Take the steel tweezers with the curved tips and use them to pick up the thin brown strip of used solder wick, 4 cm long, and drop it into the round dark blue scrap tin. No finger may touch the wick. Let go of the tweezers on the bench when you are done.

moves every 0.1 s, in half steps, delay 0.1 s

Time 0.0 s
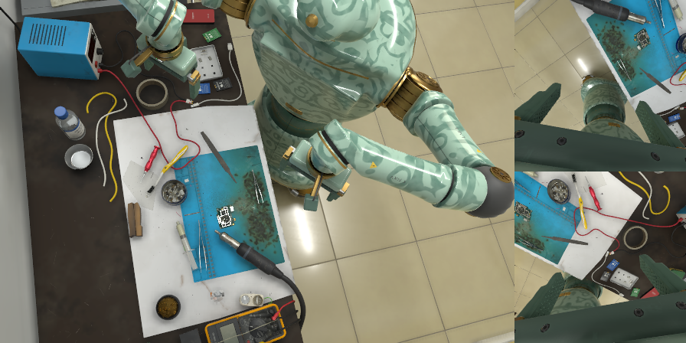C572 R476712366500600500416500554110e440683422 L550714310500600500416500555110e621669294

hold
R502494502 L502494502
R502482502e506478508 L502480502e507472514
R503466503498500502500e511458513 L503466503e509450523
R505452505e515446516 L503452505498500502500e510438527
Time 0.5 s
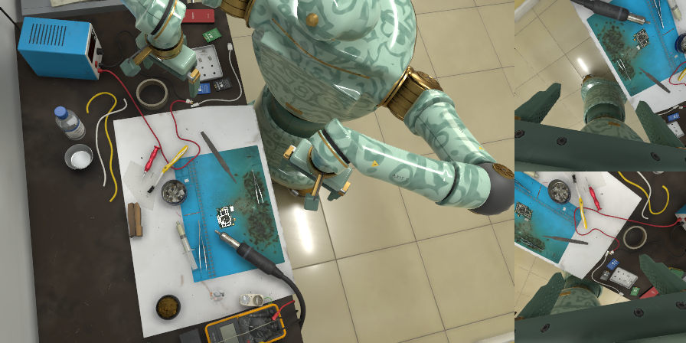C572 R476710365500600500416500554110e440681422 L550712310500600500416500554110e621667295

R503444505e516442512 L503444505e508438527
R500446502e514444509 L502448500e505442524
R500452500e514446509 L500452500e504448519
R500458500e512450509 L500458500e502452517
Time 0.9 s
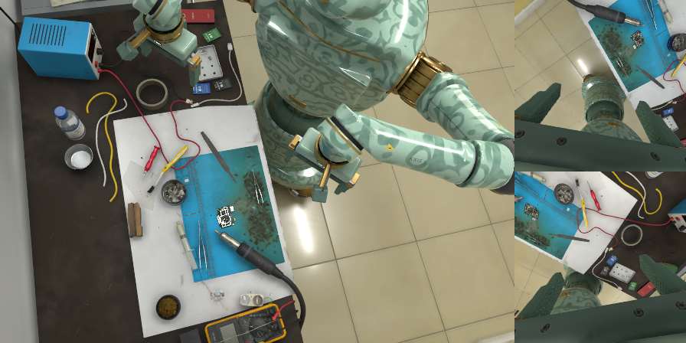C572 R477699366500600500416500554110e444669425 L551701311499600499416500554110e623653301

R500458500e512450509 L500456500e502452517
R500460500e510452509 L500458500e503454515
R500458500e511452507 L502458500e503454515
R498456500500500500500e511452507 L500460500e501454515
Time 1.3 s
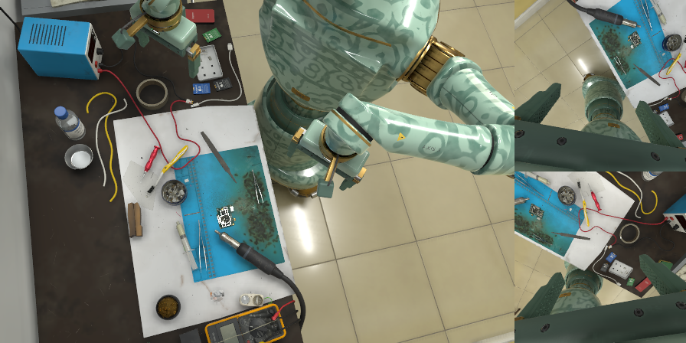C572 R477689366500600500416500554110e446658427 L551691310500600499416500555110e623643304

R498460500e511452507 L500462500e499456512
R500472498e509456506 L498470500e498460508
R500486498e505472503 L498486498502500498500e499476506
hold
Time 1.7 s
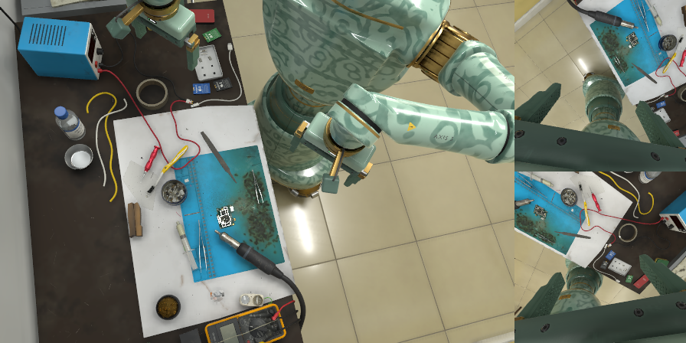C572 R476682366500600500416500554110e448648429 L550684310500600500416500554110e623634307

R498500500
R500498500500500500500
R502496502
hold
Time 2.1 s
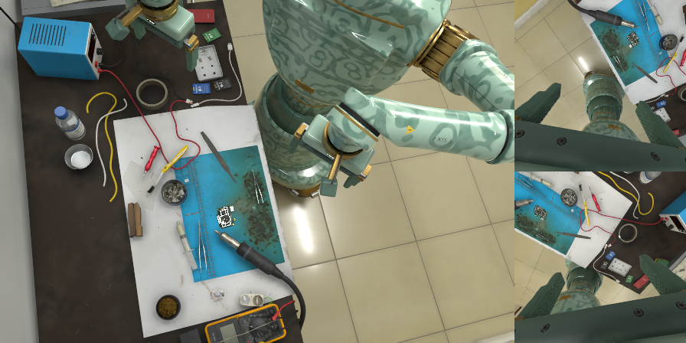C572 R476682365500600500416500554110e449647429 L550684310500600501416500554110e623633307

hold
R503504497500500498500
R508510494498498498500
R513516487497496495500e499502494
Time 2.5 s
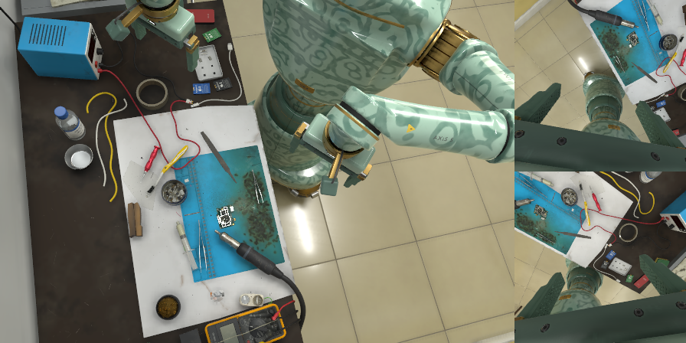C572 R476683365501600500416501554110e449647429 L550684310500600501416500554110e623633307

R521522482497494493500e500500490
R528528478496494489500e499506487
R535534473495494485500e499506485
R542540469494496482500e498510481
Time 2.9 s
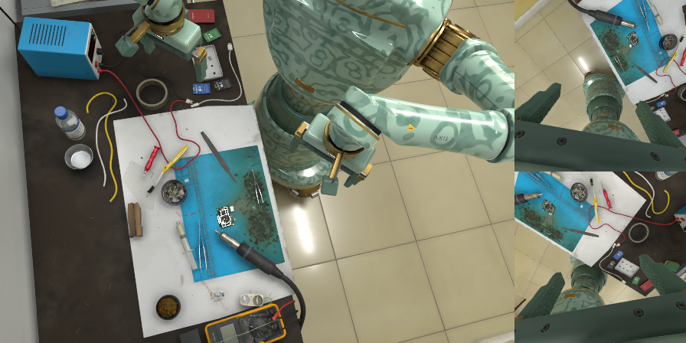C572 R481688361507600498414507550110e448648426 L550684310500600501416500554110e623633307

R553544467493498478500e497516477
R563548465492500472500e497518477
R574548464493502468500e498518475
R584546464494506462500e498518475
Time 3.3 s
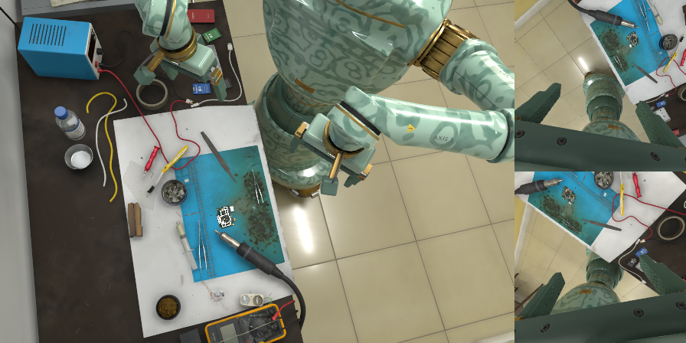C572 R493698354525597495416524549110e448651422 L550684310500600501416500554110e623633307

R592544466495512458500e497520477
R598540465497518452500e498524475
R598534465499524449500e498528473
R597526463502532447500e500530473
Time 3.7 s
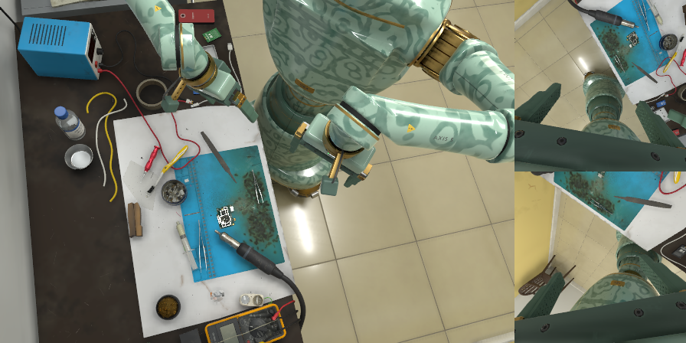C572 R513707346553584490433549556110e448655415 L550684310500600501416500554110e623633307

R593522462506538446500e498532475
R583518460511544445500e500532473
R569518456514550446500e502536472
R554522453520554447500e502536474
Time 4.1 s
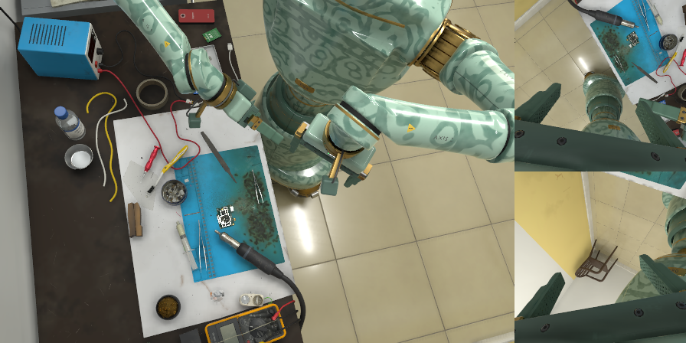C572 R532712338576560476474562574110e449661409 L550684310500600501416500554110e623632307

R537526453524558450500e504538474
R522536456527560455500e503536476
R509546459529562462500
R496556464530562468500
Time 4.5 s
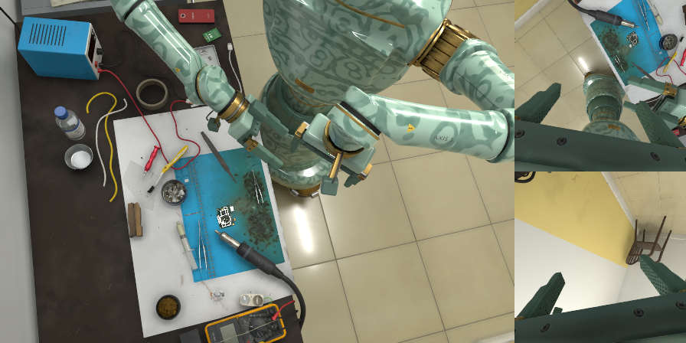C572 R539719329578541452528546585110e449668403 L550684310500600501416500554110e623633307

R486564472531560472500
R477572482530558476500
R471576493531556482500
R467576503529552488500e510526484
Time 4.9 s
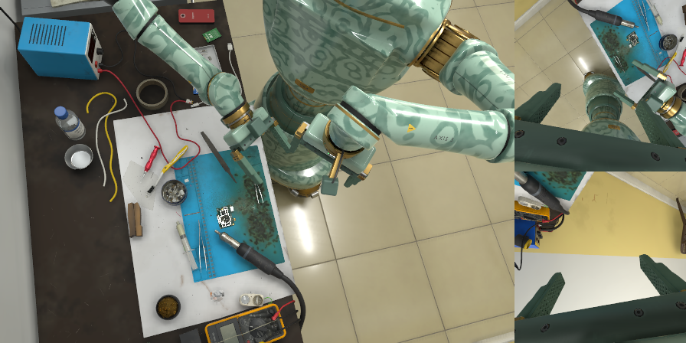C572 R536733323560541431568518571110e451677399 L550684310500600501416500554110e623633307

R467574511526548494500e510522484
R469570518523542497500e510524484
R470564524523536499500e509524488
R472554524520532501500e507518489
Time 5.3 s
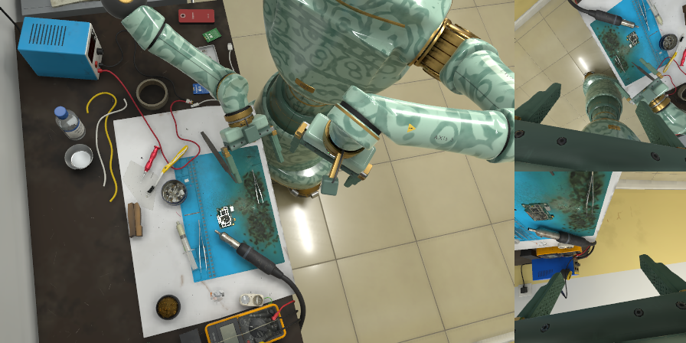C572 R529749325538553424589503546110e453683396 L550684310500600501416500554110e623632307

R476544525516526502500e509514490
R481536522512520503500
R486528517509516504500
R491520514507512504500
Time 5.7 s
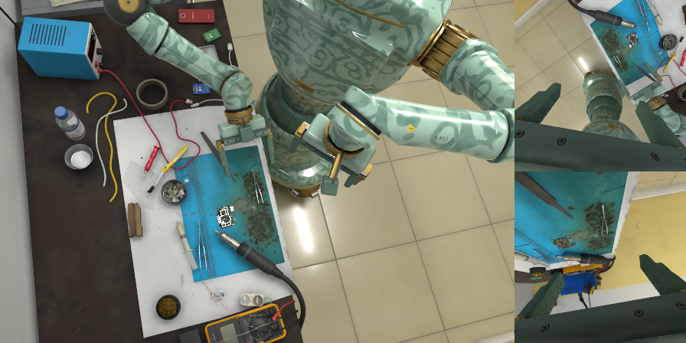C572 R524758330524562425596499530110e454686394 L550684310500600501416500554110e623633307

R494510509
R499502504502502500500
hold
hold
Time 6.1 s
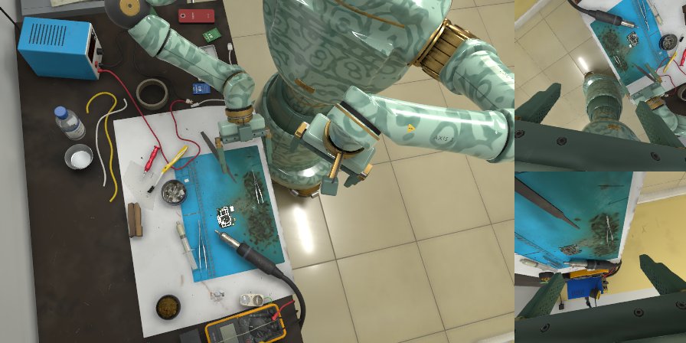C572 R523760331520564426597500525110e454688394 L550684310500600501416500554110e623633307

hold
hold
R512506482500500500460
R527516463500500500460
R537528447500500500460
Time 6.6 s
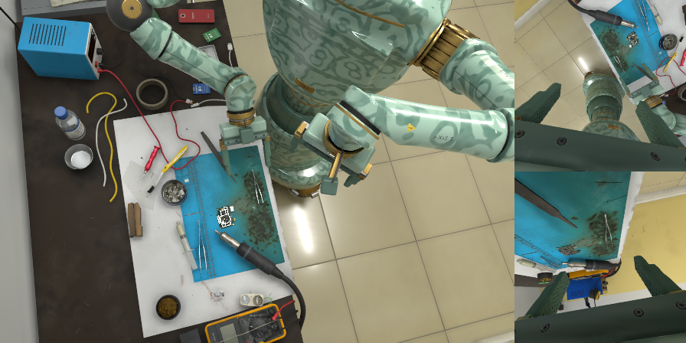C572 R525761329520564426597500526080e455688393 L550684310500600500416500554110e623633307

R538538441500502500460
R534550452498502500468
R525554465
R515552481
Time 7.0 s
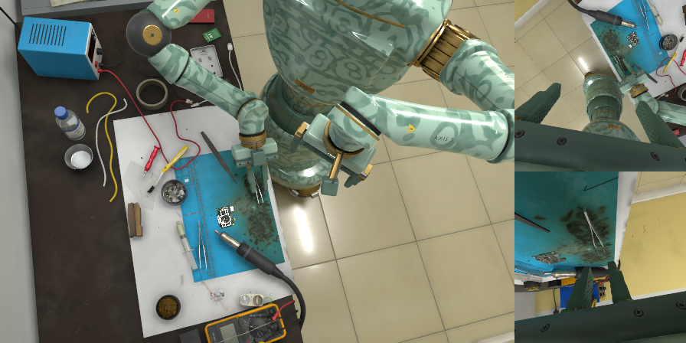C572 R532769319519564426597500525023e464696383 L550684310500600501416500554110e623633307

R506546491500500502500
R502538498
R500526502
R500512502
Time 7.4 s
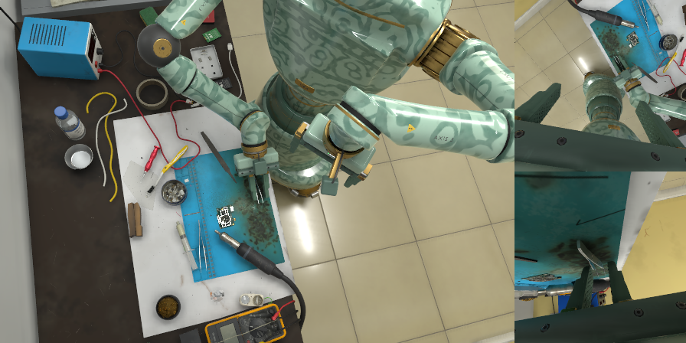C572 R534779316519564425597500525023e469703381 L550684310500600500416500554110e623633307

hold
hold
hold
R498506502
R496502499502500500483
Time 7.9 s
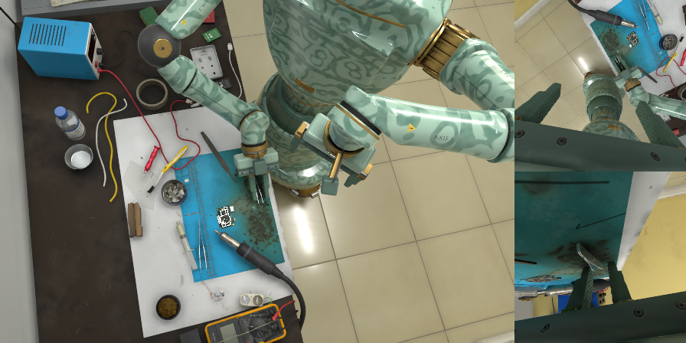C572 R534779316519563425597500525023e469704382 L550684310500600501416500554110e623633307

R496502499
hold
hold
hold
R496502501502500502497
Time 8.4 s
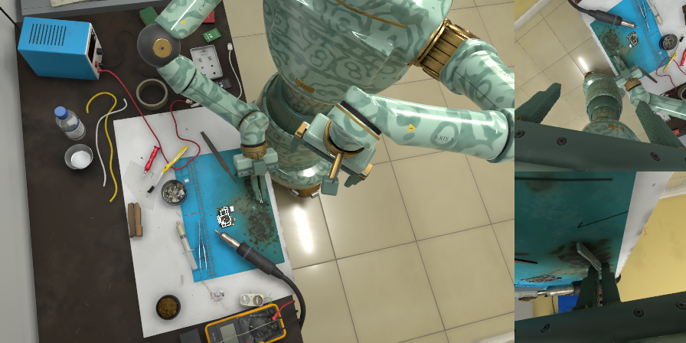C572 R534779316519564425597500525006e469704382 L550684310500600501416500554110e623633307

hold
R498502500502500500505
hold
hold
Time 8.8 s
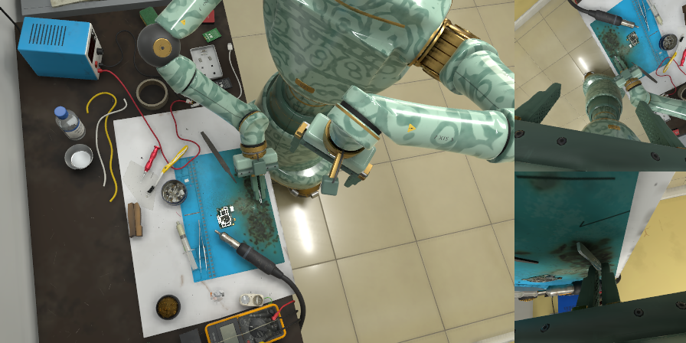C572 R534779316519564426597500525006e469704382 L550684310500600500416500554110e623633307

hold
R496482499e497482495
R492466498500502500500e491468496
R486460497504512493500
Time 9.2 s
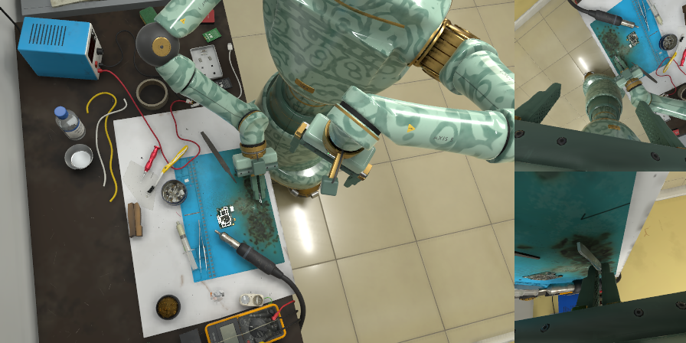C572 R533778315519564426597500525006e469702381 L550684310500600501416500554110e623633307

R484466496507522485500
R481470494509534477500
R479476493511542470500
R479480495512552464500
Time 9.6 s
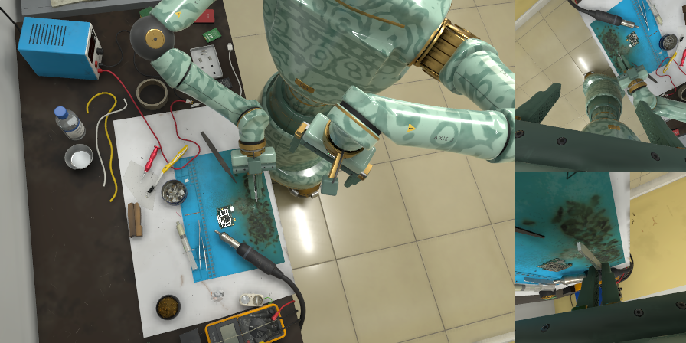C572 R529770314513567427599486506006e466698382 L550684310500600501416500554110e623632307

R477482495511560461500
R477486495511562461500
R477486495509564461500e503522507
R475486494505564462500
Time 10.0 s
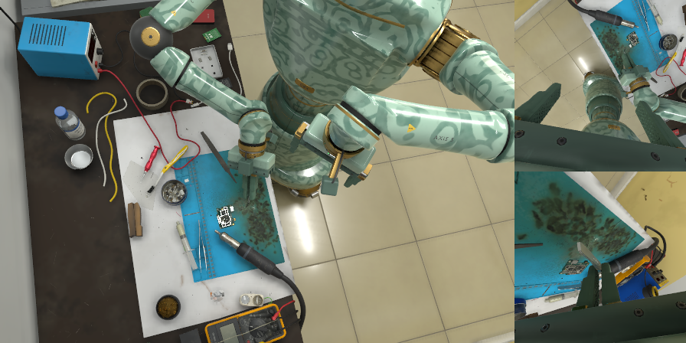C572 R524767312502572430584461462006e465702385 L550684310500600501416500554110e623633307

R475488494502564464500
R473490494502566464500
R475490494500568465500
R473490492495568466500
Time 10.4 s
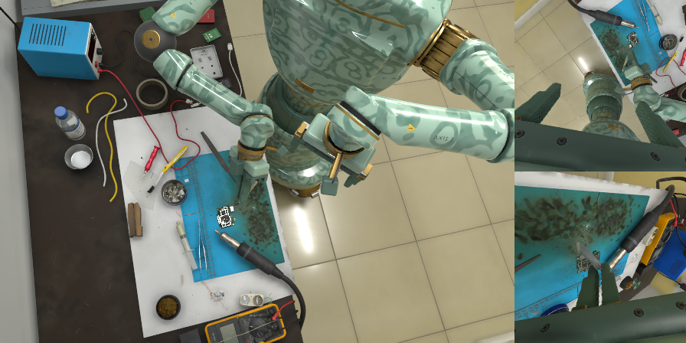C572 R518764311489575435543445429006e466708387 L550684310500600501416500554110e623633307

R473490494493568468500e515522499
R471490493493568470500
R473490494491568469500
R473492494488568471500
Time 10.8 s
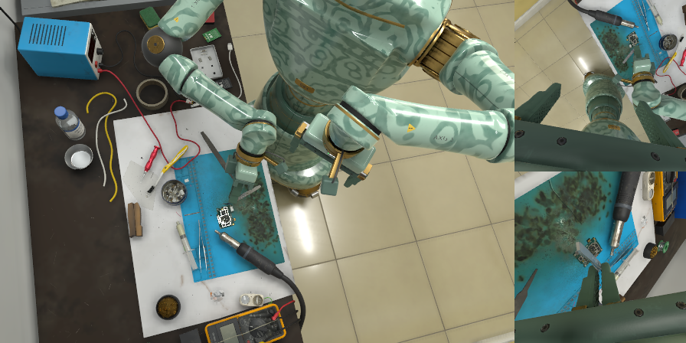C572 R512763309476577441490438422006e469713387 L550684310500600501416500554110e623632307

R473494494486568472500
R473494494483568476500
R471494493481568477500
R473496494477568476500
